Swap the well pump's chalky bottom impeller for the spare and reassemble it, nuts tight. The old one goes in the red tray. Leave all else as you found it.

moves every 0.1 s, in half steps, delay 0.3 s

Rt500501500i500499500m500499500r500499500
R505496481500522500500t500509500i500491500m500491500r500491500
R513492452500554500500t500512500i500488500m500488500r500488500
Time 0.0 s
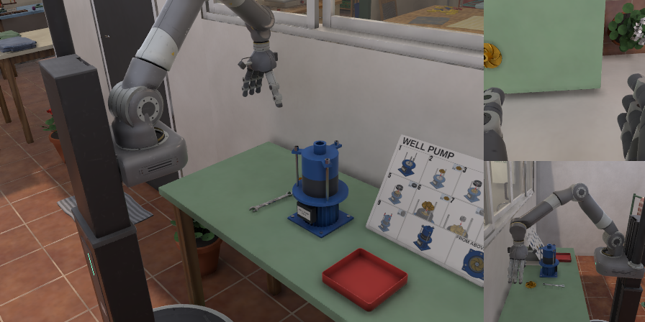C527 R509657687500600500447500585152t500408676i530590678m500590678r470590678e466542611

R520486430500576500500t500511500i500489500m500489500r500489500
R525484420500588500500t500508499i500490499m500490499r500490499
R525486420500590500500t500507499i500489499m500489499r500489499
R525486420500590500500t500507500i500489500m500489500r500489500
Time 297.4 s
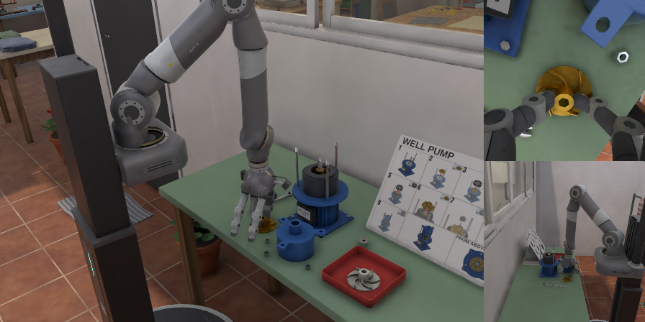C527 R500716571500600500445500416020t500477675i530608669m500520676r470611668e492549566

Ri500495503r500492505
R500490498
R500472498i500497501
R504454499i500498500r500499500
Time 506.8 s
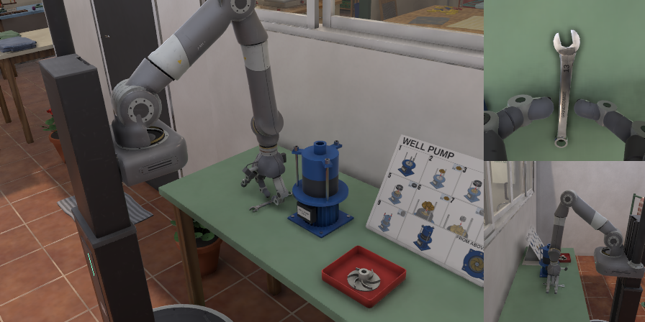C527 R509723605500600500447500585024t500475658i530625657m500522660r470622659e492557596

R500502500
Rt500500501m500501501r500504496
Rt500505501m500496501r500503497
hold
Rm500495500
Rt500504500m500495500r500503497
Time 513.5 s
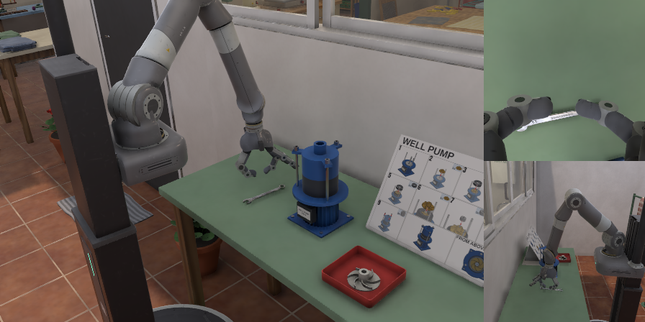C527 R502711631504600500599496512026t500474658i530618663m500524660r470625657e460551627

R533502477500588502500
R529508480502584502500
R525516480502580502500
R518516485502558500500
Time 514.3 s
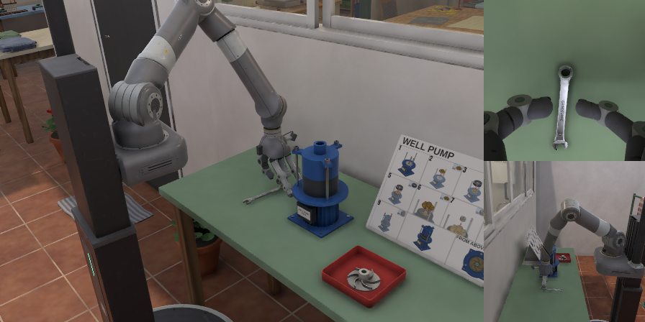C527 R514714624500600500554500416026t500474658i530625657m500524660r470625657e459563638

R500526500
R502550502
R504550501
R502536502
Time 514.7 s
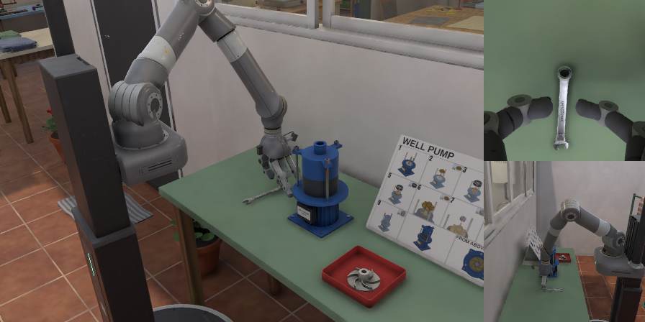C527 R514716624500600500554500416026t500474658i530625657m500524660r470625657e460565638

R500518498
R500506500
hold
hold
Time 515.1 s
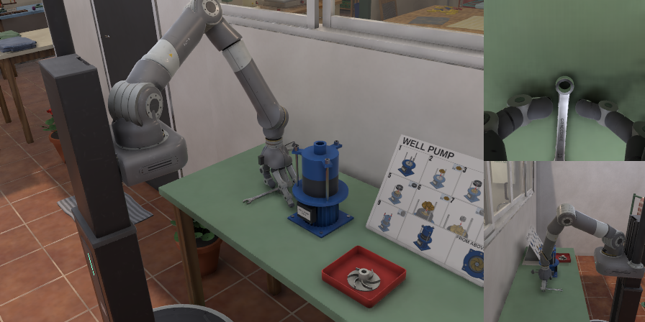C527 R514724624500600500554500416026t500474658i530625657m500523660r470625657e465571639

Rt500504500m500496500
hold
Rt500504500m500496500
Rt500503501m500496501
Rt500503501m500496501
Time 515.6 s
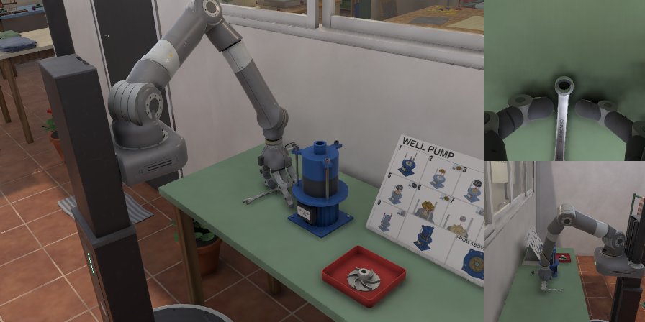C527 R514724624500600500554500416021t500476657i530625657m500521659r470625657e465571639

Rm500496501
Rt500504500m500495500
Rt500504500m500495500
Rt500504500m500495500
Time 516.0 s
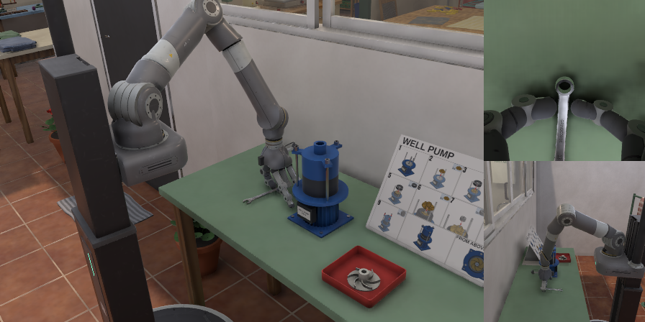C527 R514724624500600500554500416014t500479658i530625657m500517660r470625657e465570639

Rt500504500m500495500
Rt500499500m500499500
Rt500501498i500498502m500496497r500497503
Ri500495504r500494505
Rt500503499i500494505m500495498r500493506
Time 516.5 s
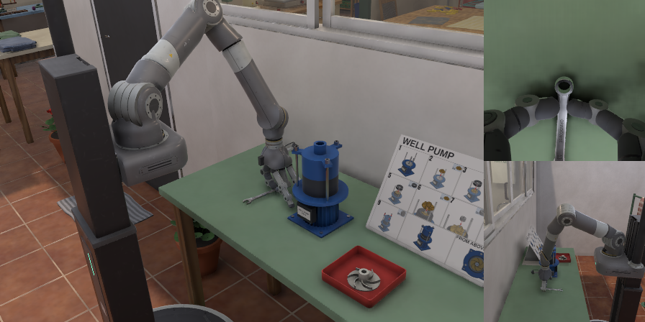C527 R514724624500600500554500416007t500482658i530625657m500513660r470625657e465570639

Ri500494505r500492506
Ri500493505r500492506
hold
R498492500i500494504r500493505
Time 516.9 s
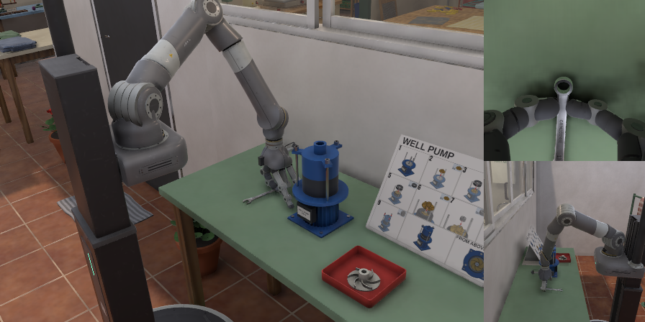C527 R514724624500600500554500416006t500482657i530620661m500512659r470620661e465571639

R498474500i500493505r500493505
R500450500t500503498i500494505m500496498r500494504
R502428498t500504498i500493504m500495498r500494504e464454491
R502414500i500494504m500494497r500494504
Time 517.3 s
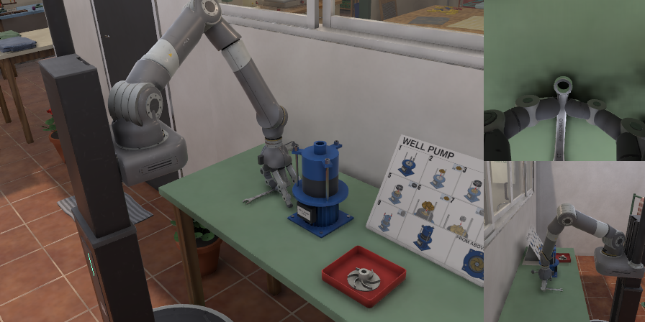C527 R514721624500600500554500416005t500483658i530614665m500511660r470613666e463569639

R502408500500502502500t500505498r500493504
R506406499t500505497i500493504m500493496r500492504
R508406497499500504500m500492496r500493504
R510406497499500504500i500494503r500493504
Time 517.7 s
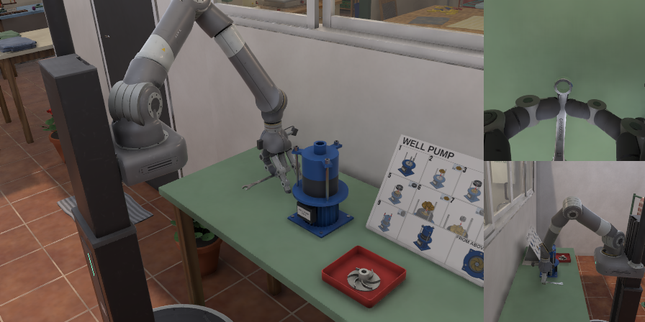C527 R514704624500600501554500416004t500483658i530607670m500511660r470606671e454557635

R514406498i500494503r500495503
R518406495500502502500
R521408495499502504500i500495502r500497501e476470475
R529410494e485478478
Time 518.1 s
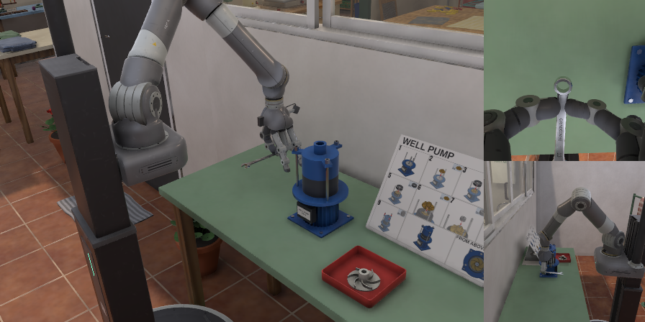C527 R517683623499600501553501415004t500483658i530600674m500511660r470598675e446545628

R537414493e497480476
R551422489500502502500e513488480
R567436486501502504500
R578458483
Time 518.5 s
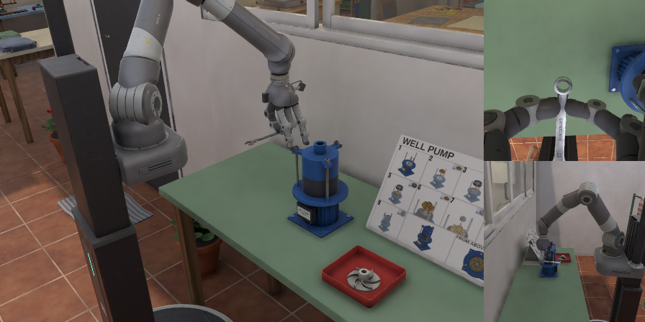C527 R522663622498600501552502415004t500483658i530595676m500510660r470595676e442539622

R586480478
R589492471500502502500
R588496463
R585496456
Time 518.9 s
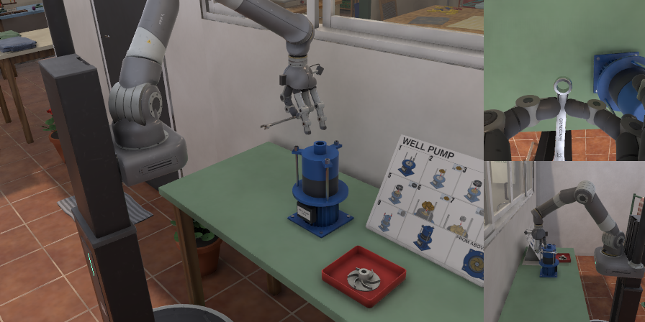C527 R539653618496600501551503414004t500483658i530595676m500510660r470595676e452541621

R577496447502502500500
R570496439502502502500
R565496432
R558496427
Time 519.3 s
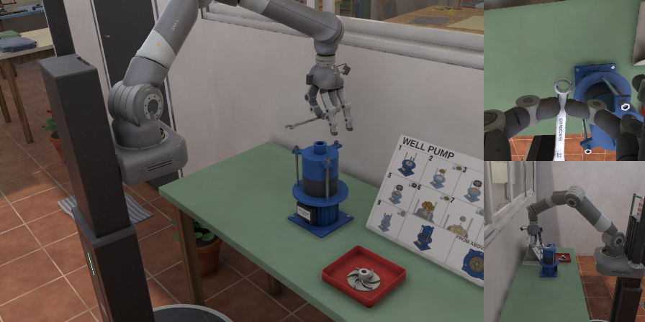C527 R559652607494600501550504414004t500483658i530595676m500510660r470595676e469549617

R551498422500502500500e552526466
R549502420e553530464
R549508420500502500500e553528458
R542518429e549528461
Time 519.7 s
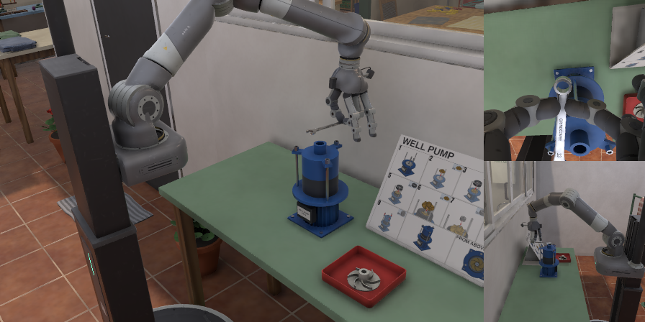C527 R572652591493600502549505413004t500483658i530595676m500510660r470595676e482554610

R529532449500500500500e540530472
R516532471e524524486
R507516489500502500500
hold
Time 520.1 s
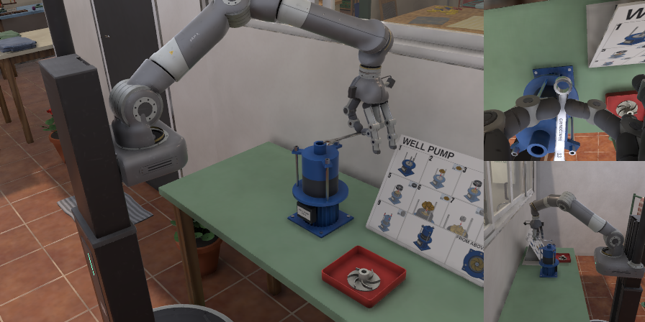C527 R579656578492600502549506413004t500483658i530595676m500510660r470595676e493561602

R498498500500500498500
hold
hold
R500510500500500498500
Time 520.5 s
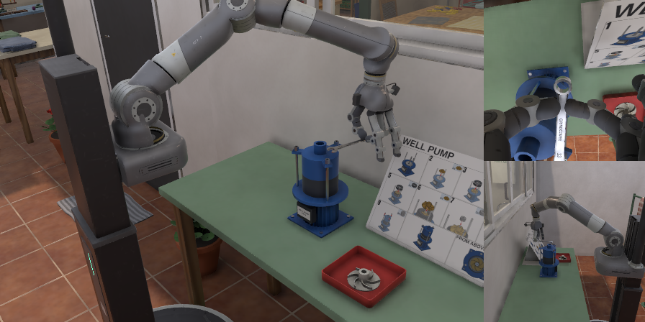C527 R580658576493600502548506413004t500483658i530595676m500510660r470595676e494563601

R500522498501500496500
R498526500
R500522500500500498500
R500514500
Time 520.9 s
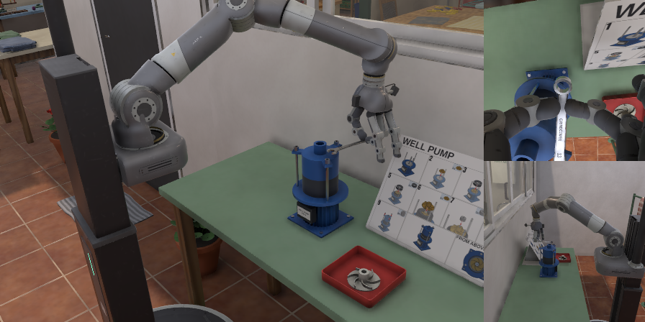C527 R580660576494600503548505413004t500483658i530595676m500510660r470595676e494563601

hold
hold
hold
hold
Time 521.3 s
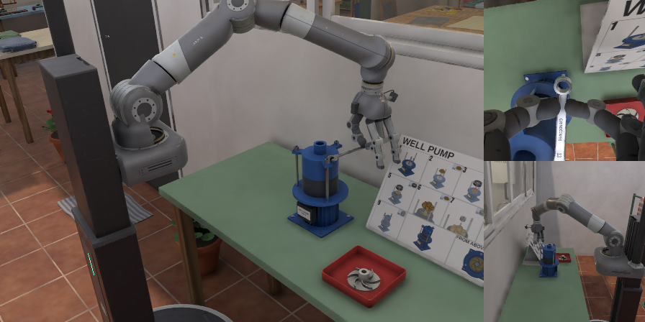C527 R580664576495600503549505413004t500483658i530595676m500510660r470595676e494563602

R497500507500494500500
R493500511500490500500
R493498509
R496498503500498500500
hold
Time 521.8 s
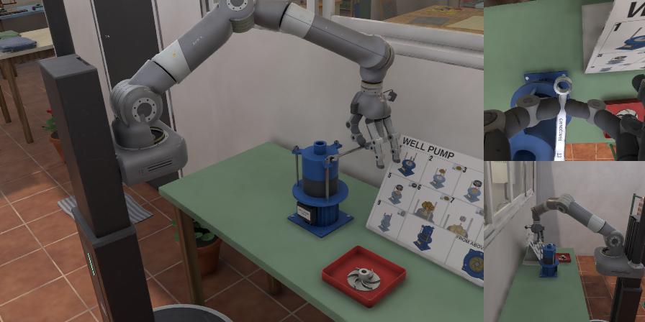C527 R580664578495600503552505415004t500483658i530595676m500510660r470595676e493563602

hold
R497500496
R495500495
R495498495
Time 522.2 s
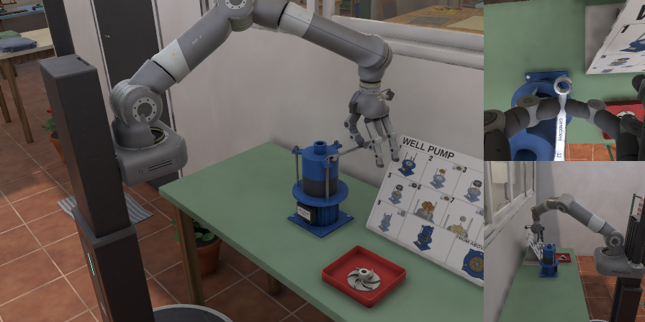C527 R579664578495600503553505415004t500483658i530595676m500510660r470595676e493562603

R497498496
R501498494498502500500
R505500489498506500500
R508500483500514500500
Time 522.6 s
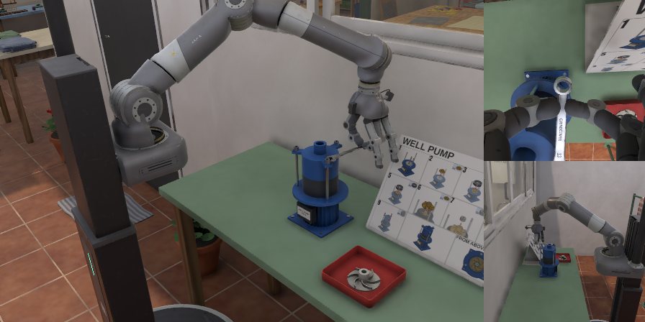C527 R578664577495600503553505415004t500483658i530595676m500510660r470595676e492562602

R511500478500518500500
R512500474500522500500
R510500474500522500500
R508498475500520500500
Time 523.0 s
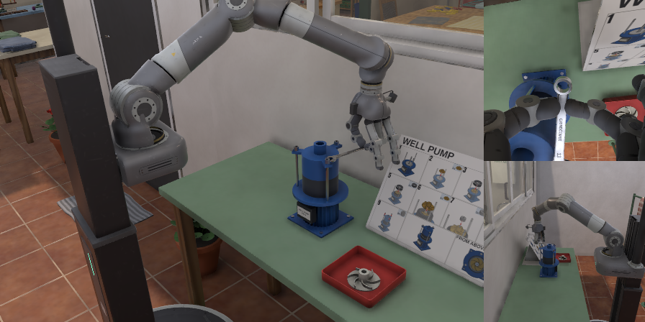C527 R580664573496600502545504411004t500483658i530595676m500510660r470595676e494563601

R505498479500516500500
R500500488500510500500
R497500496
hold
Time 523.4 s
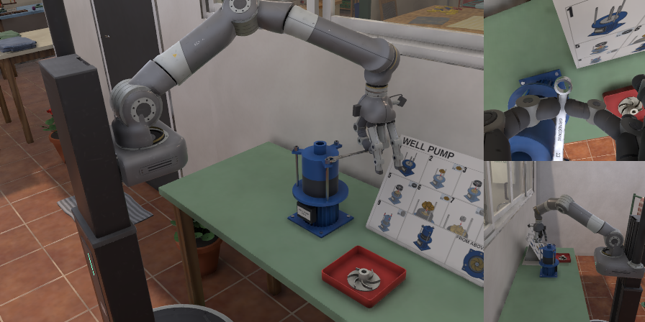C527 R582663568496600503530504405004t500483658i530595676m500510660r470595676e496565599

hold
hold
R496500501500498500500
R494498499
R492498497
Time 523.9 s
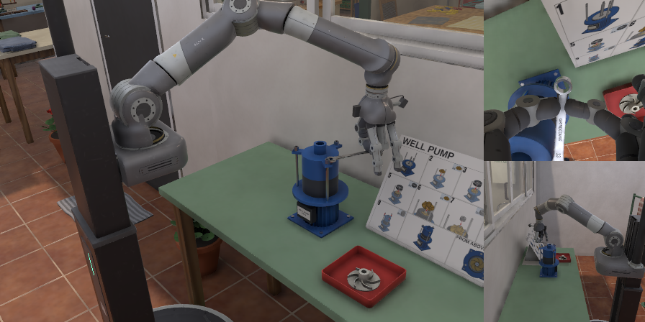C527 R582664568496600503529504404004t500483658i530595676m500510660r470595676e496565599

R492498497
R492500497
R493500495
R500498484500512502500
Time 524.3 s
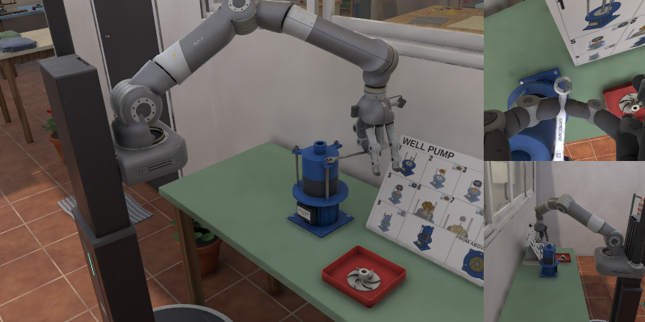C527 R580664567496600503529504405004t500483658i530595676m500510660r470595676e495564599

R504498473500524502500
R505500467500528500500
R503500465500528500500
R501500467500528500500
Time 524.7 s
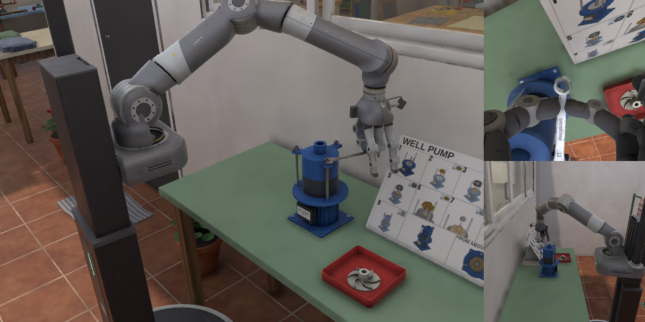C527 R580664564496600504521505402004t500483658i530595676m500510660r470595676e496564598

R499500466500530500500e508510497
R497498466500530500500e508510499
R495500468500528500500
R493500469500528500500
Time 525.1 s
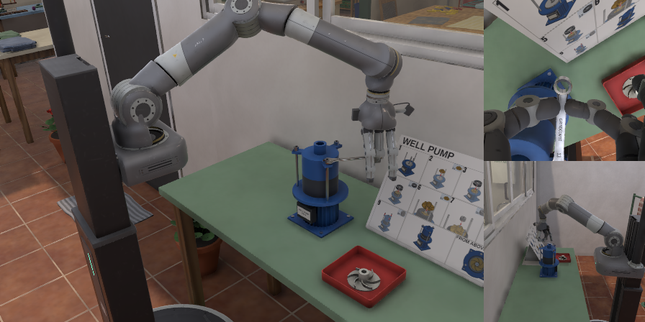C527 R581664557497600505499505400004t500483658i530595676m500510660r470595676e498566597

R493500467500528500500
R491498467500528500500
R490498469500528500500
R488500469500528502500
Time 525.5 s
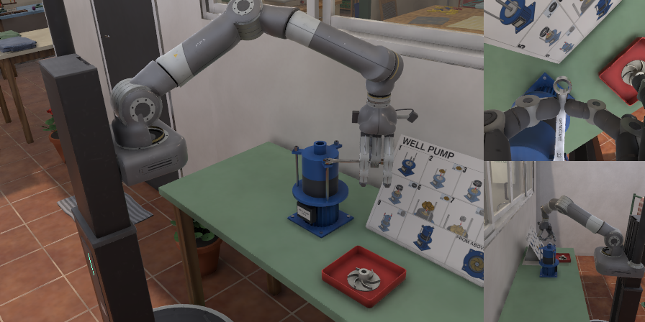C527 R579664549499600505475505403004t500483658i530595676m500510660r470595676e499567596

R486500470500528502500
R484500470500528500500
R482498472500528500500
R482498474500528500500
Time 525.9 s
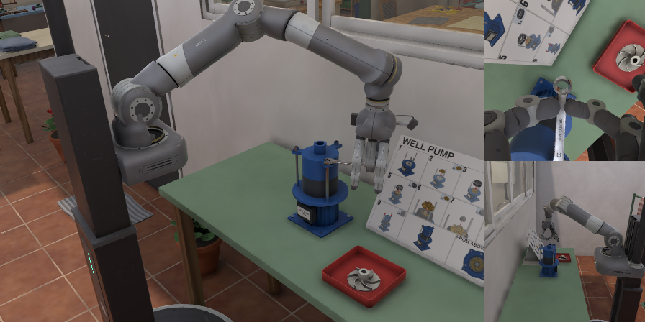C527 R577664544499600506456505410004t500483658i530595676m500510660r470595676e500568595

R480500475498528500500t500506497m500494497
R488498484498516500500
hold
R498500498500500502500
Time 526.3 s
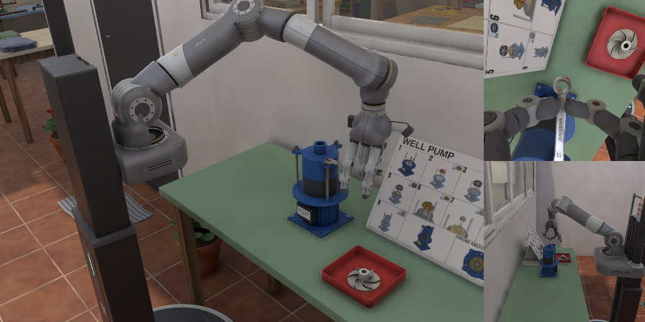C527 R574664538501600505438505422004t500482658i530595676m500510660r470595676e500568595

hold
hold
R503498504500494500500
R505498507500490500500
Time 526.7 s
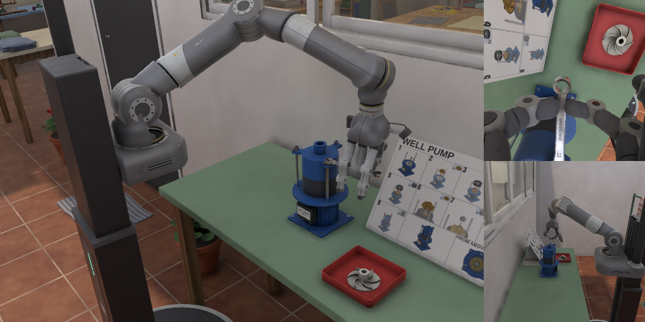C527 R573664537501600505436505423004t500482658i530595676m500510660r470595676e500568595

R507500507500490500500
R511500505500494500500
R514500500500496500500
R514500498
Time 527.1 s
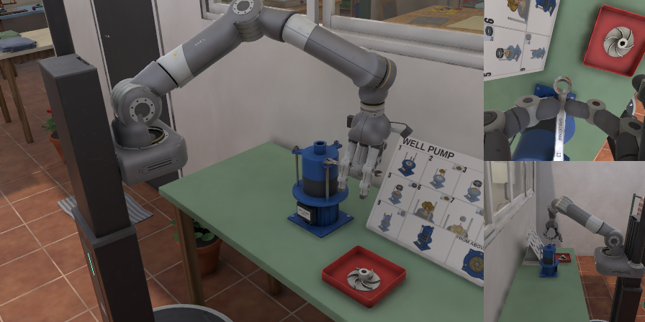C527 R574664538501600505441504420004t500483658i530595676m500510660r470595676e500568595

R516500496
R516498496500498500500
R510498497
hold
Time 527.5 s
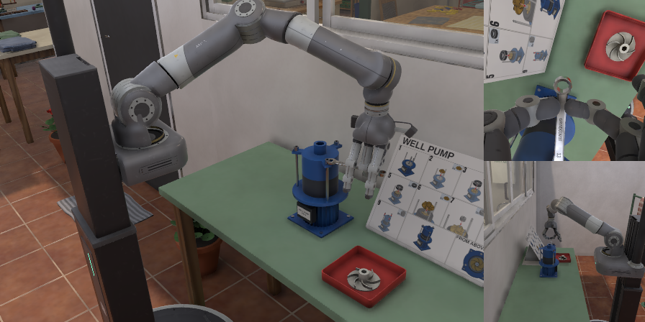C527 R577664538500600505442504419004t500483658i530595676m500510660r470595676e502570593

hold
R500474502502492500500
R498448502502480500500e489476493
R492432511500460500500e479462495
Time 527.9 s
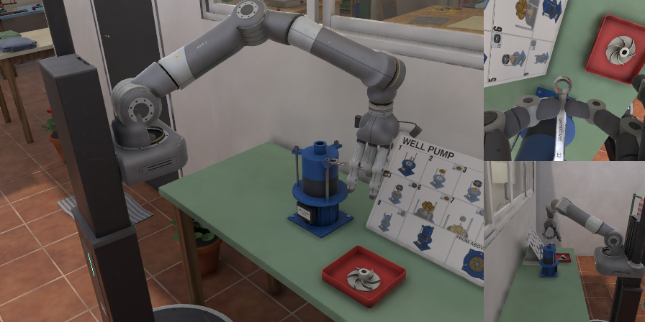C527 R579663538500600505443504418004t500483658i530595676m500510660r470595676e502570592

R485432524500440500500
R477438540500432500500
R467450549500432502500
R460464558498432502500
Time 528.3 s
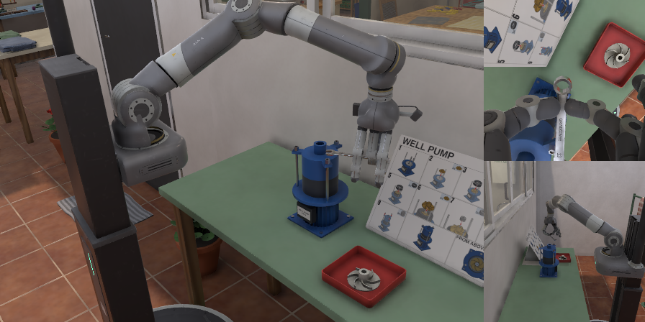C527 R576649541499600505475505403004t500483658i530595676m500510660r470595676e497562591

R459474564498430502500
R457484567500432502500
R455492567500432502500
R455498567500432502500
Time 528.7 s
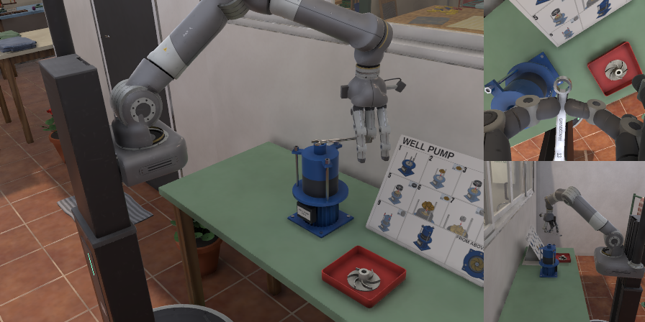C527 R569642552497600503521504402004t500483658i530595676m500510660r470595676e486549594

R455500569500432502500
R455504567500432502500e453470511
R455506567498432502500
R457508567498432502500
